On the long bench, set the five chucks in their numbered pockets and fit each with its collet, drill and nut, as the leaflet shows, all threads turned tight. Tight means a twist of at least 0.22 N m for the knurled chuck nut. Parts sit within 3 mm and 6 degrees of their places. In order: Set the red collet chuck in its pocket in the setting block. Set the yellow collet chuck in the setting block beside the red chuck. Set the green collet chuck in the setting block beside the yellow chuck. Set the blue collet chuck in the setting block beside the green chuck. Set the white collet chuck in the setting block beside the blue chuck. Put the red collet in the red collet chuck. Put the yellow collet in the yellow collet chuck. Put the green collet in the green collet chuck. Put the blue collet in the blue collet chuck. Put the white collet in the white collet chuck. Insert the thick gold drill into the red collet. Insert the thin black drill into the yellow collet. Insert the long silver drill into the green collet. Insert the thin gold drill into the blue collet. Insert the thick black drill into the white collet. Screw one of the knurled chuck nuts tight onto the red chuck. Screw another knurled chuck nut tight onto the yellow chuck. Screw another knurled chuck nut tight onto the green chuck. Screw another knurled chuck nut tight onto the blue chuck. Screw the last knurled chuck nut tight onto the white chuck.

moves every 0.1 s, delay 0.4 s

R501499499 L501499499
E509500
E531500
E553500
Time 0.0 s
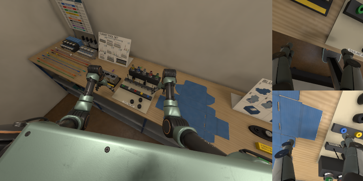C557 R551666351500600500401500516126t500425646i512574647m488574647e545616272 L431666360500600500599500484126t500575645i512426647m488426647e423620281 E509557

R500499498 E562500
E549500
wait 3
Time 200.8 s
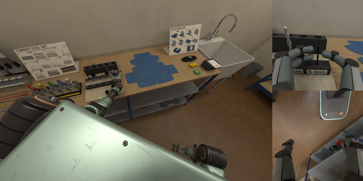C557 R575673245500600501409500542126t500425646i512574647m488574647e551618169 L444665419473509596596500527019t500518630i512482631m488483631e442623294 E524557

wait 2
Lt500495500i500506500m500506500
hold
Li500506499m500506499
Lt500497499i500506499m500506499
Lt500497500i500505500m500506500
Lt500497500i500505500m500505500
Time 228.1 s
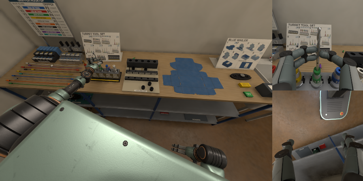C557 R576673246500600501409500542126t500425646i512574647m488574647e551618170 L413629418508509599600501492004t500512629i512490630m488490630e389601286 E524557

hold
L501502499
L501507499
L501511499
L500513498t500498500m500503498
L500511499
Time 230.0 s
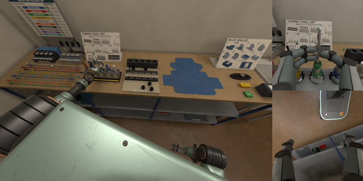C557 R576673246500600501409500542126t500425646i512574647m488574647e551618170 L413636418508509599600501492005t500512630i512490630m488491630e394605286 E524557

hold
Lm500497500
Lm500498501
hold
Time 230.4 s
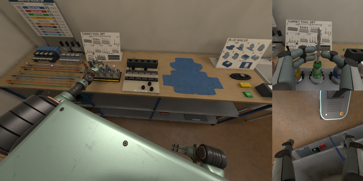C557 R576673246500600501409500542126t500425646i512574647m488574647e551618170 L413636418508509599600501492012t500516630i512487630m488488630e394605286 E524557

L500498497
L500496492i500499500
L504494484501499500500
L510493474502496499500
L518494470503493497500
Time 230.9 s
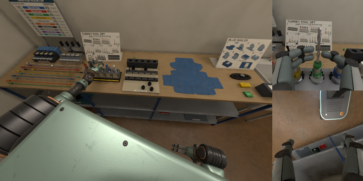C557 R576673246500600501409500542126t500425646i512574647m488574647e551618170 L413636418508509599600501492016t500518630i512484630m488484631e394605286 E524557

L525496472504491496500
L528498478504491496500
L525499483504492497500
L519499488503494498500
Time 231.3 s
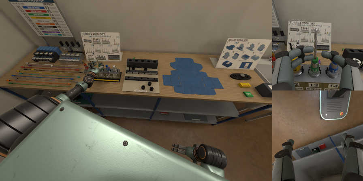C557 R576673246500600501409500542126t500425646i512574647m488574647e551618169 L415634410504508600600500496017t500518630i512483630m488484631e390603282 E524557

L512499492502496499500
L506499495501498499500
hold
hold
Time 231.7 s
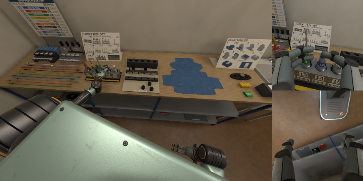C557 R575673246500600501409500542126t500425646i512574647m488574647e551618170 L425634402492503600600495508017t500518630i512483630m488484631e396611274 E524557

hold
hold
B500500499
B501499491
B504497475
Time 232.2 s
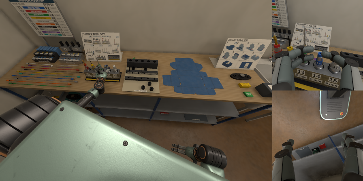C557 R575673246500600501409500542126t500425646i512574647m488574647e551618170 L427634401490502599599494510017t500518630i512483630m488484631e400615272 E524557

B507495458
B509493444
B509491436
B510490432
L501498498 B510491433
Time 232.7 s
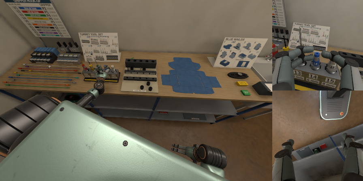C557 R576673246501600501409500542126t500425646i512574647m488574647e552618170 L427634401490502599599494510017t500518630i512483630m488484631e401615273 E524557

B508493443
B506494453
B504496469
hold
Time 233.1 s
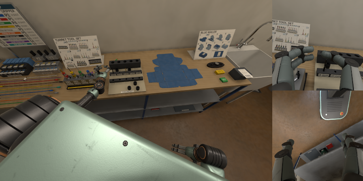C557 R576673245500600501409500542126t500425646i512574647m488574647e551618169 L427634400490502599599494510017t500518630i512483630m488484631e400615272 E524557

hold
hold
hold
hold
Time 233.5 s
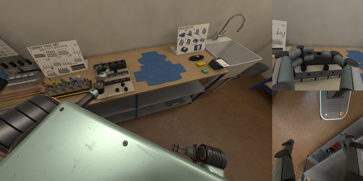C557 R575673245500600501409500542126t500425646i512574647m488574647e550618169 L427634400490502599599494511017t500518630i512483630m488484631e400615272 E524557

hold
L503506502499499501500
L505514506499497501500
L508527512498494501500
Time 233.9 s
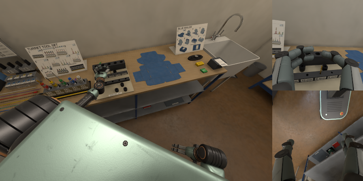C557 R576673246500600501409500542126t500425646i512574647m488574647e551618170 L427634401490502599599494510017t500518630i512483630m488484631e401615272 E524557

L512537516497492502500
L514541518496492502500
L514540517496493502500
L510533515497495502500
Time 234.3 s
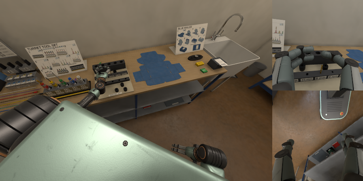C557 R576673246500600501409500542126t500425646i512574647m488574647e551618170 L428637402488503599599495512017t500518630i512483630m488484631e404617273 E524557

L505527513497496501500
L500521512
L498516511
L497510507500500500500
